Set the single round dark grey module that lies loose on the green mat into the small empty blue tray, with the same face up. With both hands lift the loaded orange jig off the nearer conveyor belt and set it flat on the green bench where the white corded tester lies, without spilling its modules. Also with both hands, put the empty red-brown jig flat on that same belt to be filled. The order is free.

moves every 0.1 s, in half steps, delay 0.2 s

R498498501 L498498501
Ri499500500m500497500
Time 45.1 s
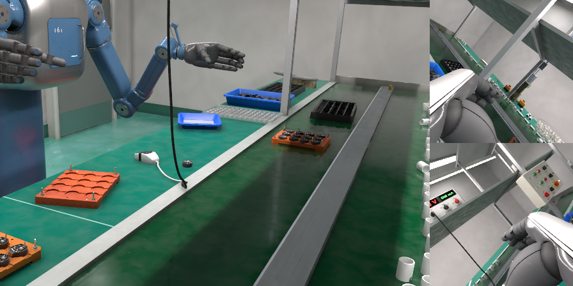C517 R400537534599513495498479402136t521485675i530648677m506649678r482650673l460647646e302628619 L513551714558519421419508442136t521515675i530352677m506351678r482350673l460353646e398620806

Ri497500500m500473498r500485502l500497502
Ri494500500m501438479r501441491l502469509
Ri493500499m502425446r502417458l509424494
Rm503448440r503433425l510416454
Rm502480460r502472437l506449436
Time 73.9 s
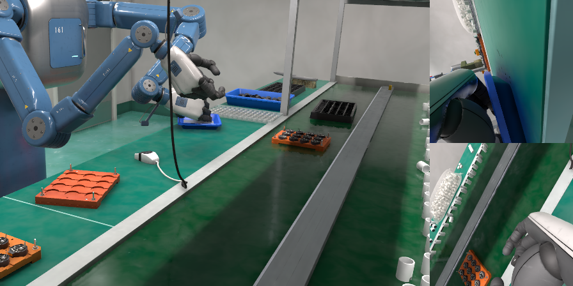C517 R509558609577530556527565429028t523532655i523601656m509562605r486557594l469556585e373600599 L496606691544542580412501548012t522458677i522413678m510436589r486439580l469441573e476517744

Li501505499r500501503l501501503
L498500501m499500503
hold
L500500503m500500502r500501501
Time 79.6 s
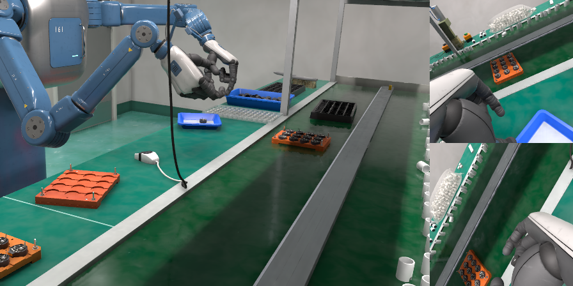C517 R509558609577530556527565429028t523532655i523601656m509562605r486557594l469556585e373599599 L510578693494598480405500532026t522467677i522400678m509439605r486443594l470445585e463513827

Lt561460486i510430487m497467561r498493541l500500519
Lt568433463i519413466m495396565r491440575l488471557
Lt539424450i519434462m500346506r485366546l468411552
Lt513450462i514469474m503381467r484365495l462390512
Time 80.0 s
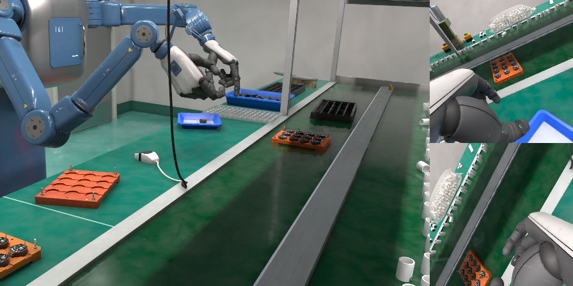C517 R509558609577530556527565429028t523532655i523601656m509562605r486557594l469556585e373599599 L510578693494598480405500532032t556452675i523364677m507434636r485445608l470446591e463513827

Lt505481481i510486483m503454471r490421466l472417471
Lt499493494i506493491m501489487r497475478l491465472
Lr499490489l498489487
hold
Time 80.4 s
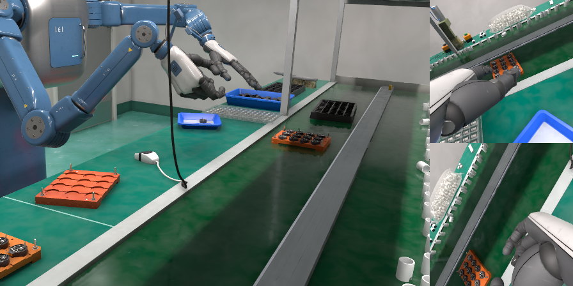C517 R509558609577530556527565429028t523532655i523601656m509562605r486557594l469556585e373599599 L510578693494598480405500532070t601379624i547295635m508282644r468297641l430330623e463513827

Rt503502501i500504502m500500501
Rt525510506i501528509m499502522r500499505l501500501
Rt556539500i503565505m497536562r498509545l500500520
Rt567566481i519586483m497608564r491564576l488529557
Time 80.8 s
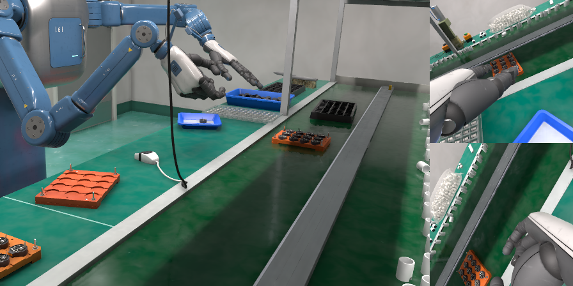C517 R509558609577530556527565429029t526533656i523605658m509561607r486557594l469556585e373599599 L510578693494598480405500532070t598376623i549292632m508277638r467290633l430324616e463513827

Rt548575462i521565473m500646512r482638541l468589552
Rt516552469i518534474m502610473r485637487l462609511
Rt500527481i509513485m502547469l472583470
Rt496511493i504506492m501516483r498523477l491535472
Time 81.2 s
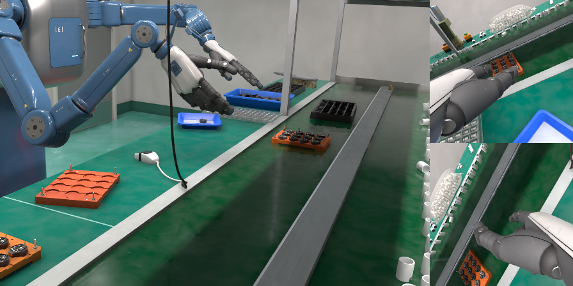C517 R509558609577530556527565429067t604607632i542698643m506694666r471664668l446618650e373599599 L510578693494598480405500532070t598376623i549292632m508277638r467290633l430324616e463513827

Rt497504499m501508490l498511488
hold
R501498502i499494508m500492510r501496506l502496506 L502498496i500504505m500506508r500504505l501503505
R508498504i499489513m500485517r502490511l503491510 L514498489498498501500i499509510m500511513r501509510l502507509
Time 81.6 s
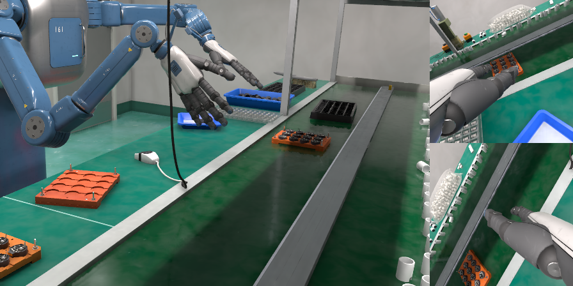C517 R509558609577530556527565429068t599625622i548707632m508722639r467710633l430676616e373599599 L510578693494598480405500532070t598376623i549292632m508277638r467290633l430324616e463513827

R519500508i498485516m500481519r502486515l503489512 L528498478494492505500i498512513m500515516r502513514l503510512
R530500512i498485514m500482515r502485514l502491508e522488503 L542496467488486507500i498514513m500516515r502514514l503512512
R540502519i498482514m500478516r502484513l502493505e522476485 L551492462482480509500i498515513m500517515r502515513l503513511e520508464
R551502523498502501500i497477515m500487509r503479515l502493504e529468485 L556488458479476512500i497519514m500523516r502520515l504516512
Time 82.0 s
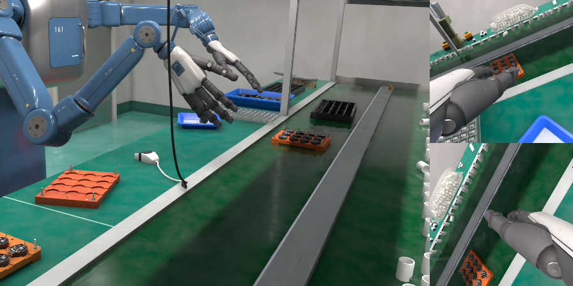C517 R511558610577530557527565429055t598625623i547696646m508707656r469699645l433664630e374599599 L513578691492597479405499530059t598376623i547302643m508288652r469300644l432331625e464513825

R558502528i498489507m500483510r501488509l502492504e534464491 L561484457477474513500i498512509m500511508r503525515l503513509
R563502532497500500500i498488506m500488506r502483509l503487506e538458490 L561484457474474513500i498516510m500514508r502514508l503511507
R565504530497500500500i500499500m500499501r500499501l499501499e538454487 L563484460474472513500i500502501m500501500r500501500l500501500
R566502529497502500500t497502499i500497502m500497502r500497502l501498501e540448486 L561484462476472511500t497498499i500503502m500502501r500504502l501502501
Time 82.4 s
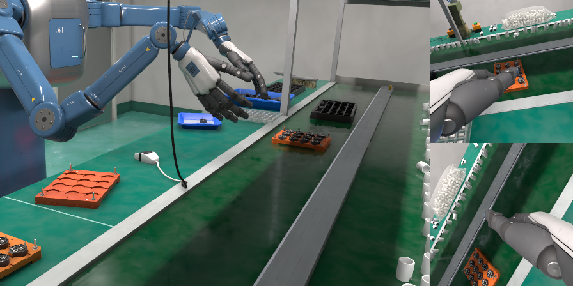C517 R523559616577531556527564428030t598625623i543672663m508681674r472676663l437650640e380593597 L526576681487592462401492514036t598376623i544324660m508312671r472329666l437352641e468515818

R565504530498502501500i499494503m500493503r501493503l501496502e544446491 L564486462476472511500t495496498i499505502m500506503r501508504l501504502
R566502529498502501500t496503499m500491504l502493504e545442492 L565484464476472511500t494495498i499508504r501509504
R566504529498502501500t494504498e547442501 L566486468474472513500t493495498r501506503l501504502
R566502529496502501500t503498501i501502499m500503498r500501500l501497501e548438503 L566486468476472511500t504503502m500502501r500498499
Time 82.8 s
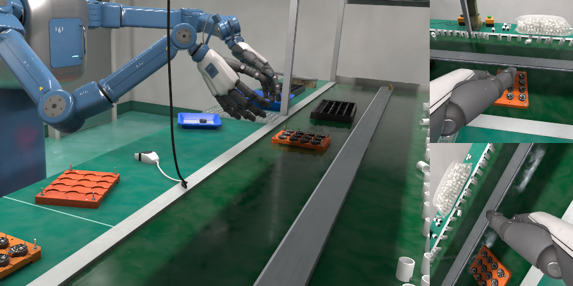C517 R537561622576532556527563428021t595627622i543664667m508674677r473666668l438645643e387583595 L539572672487582445402483498025t594373622i543332665m508320675r473336669l438357644e471517811

R565504530m500504498e550448519 L566488471476472511500
R566504529e551458536 L566490471476472511500t506505502l500501500
R566508529498502501500 L567492475474472513500
R566510529 L568494477476472514500
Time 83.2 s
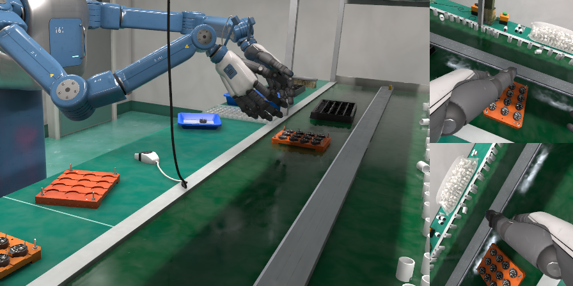C517 R552562628576533555526562426023t597625623i543664667m508675676r473665669l439641645e396572595 L553570665490571430405471484024t597374623i543335666m508324676r473335668l439359645e473521803

R565514528496502501500 L568498479477472513500
R565518525 L566500481477472513500
R563522519 L565502482476470511500e507522451
R558528515 L564506485476470511500e509524444
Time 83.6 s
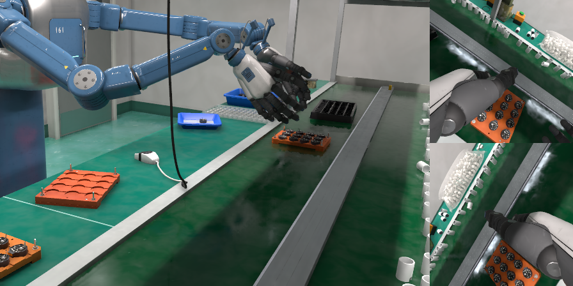C517 R566565634576535555526561426024t598625623i543665667m508676676r473666669l439641645e406565605 L568569660497558418413458474025t597376623i543335666m508324676r473335668l439360645e475525795

R549532510498504501500e537456550 L563514483479474512500e507526441
R537532504e529456533 L562528482483480508500e505530429
R523530497e522462521 L552538482489484506500
R512524493e514472514 L534538486
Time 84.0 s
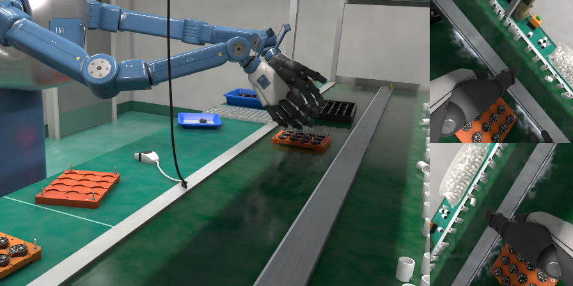C517 R578572637575535555526561425024t598625623i543665667m508676676r473666669l439641645e413558615 L582571656506544410423445468025t597376623i543335666m508324676r473335668l439360645e476529786

R503514495e511480511 L517524492
L503510498
R496498498
hold
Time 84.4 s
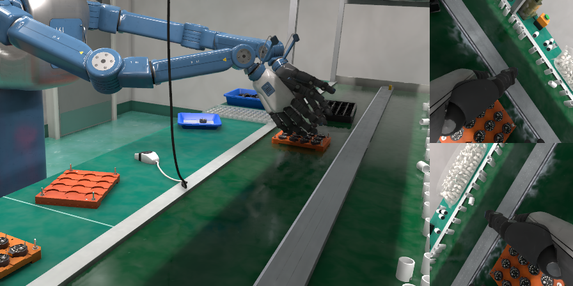C517 R582577637576535555525561425024t598625623i543665667m508676676r473665669l439641645e416553616 L589578654510541409425443466025t597376623i543335666m508324676r473335668l439360645e477533777

hold
hold
hold
L497496500
L497494500
